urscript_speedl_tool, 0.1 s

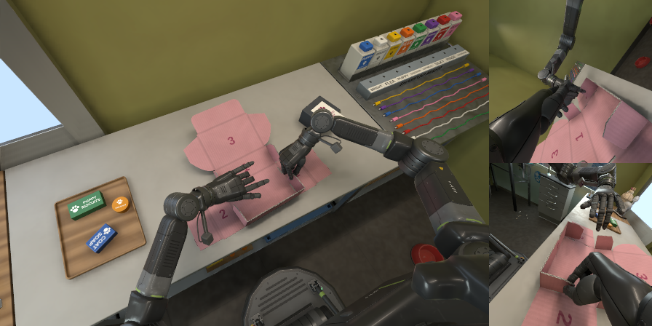R 199 800 404, 10 96 -24, -90 -1 -43, 0, tips 15 39 124, 17 50 125, 7 45 63, -10 43 56, -22 42 51. L 14 740 326, 26 85 47, -87 41 -26, 0, tips 55 -103 76, 26 -139 102, 3 -90 132, -14 -82 124, -40 -122 86. Base. Camera 859, 3 87 49, 100 -4 0

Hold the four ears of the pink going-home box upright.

speedl(in_tool([0.000, 0.000, 0.000, 0.00, 0.00, 0.00]), a=5) # right
rq_move(255) # right
set_thumb([0.000, 0.000, 0.000]) # right
set_index([0.000, 0.000, 0.000]) # right
set_middle([0.000, 0.000, 0.000]) # right
set_ring([0.000, 0.000, 0.000]) # right
set_little([0.000, 0.000, 0.000]) # right
speedl(in_tool([0.074, 0.100, 0.150, -0.07, -0.09, -0.17]), a=5) # left
rq_move(255) # left
set_thumb([0.000, 0.000, 0.000]) # left
set_index([0.000, 0.000, 0.000]) # left
set_middle([-0.001, 0.046, -0.008]) # left
set_ring([0.005, 0.037, -0.008]) # left
set_little([0.000, 0.000, 0.000]) # left
set_base([0.000, 0.000, 0.00])
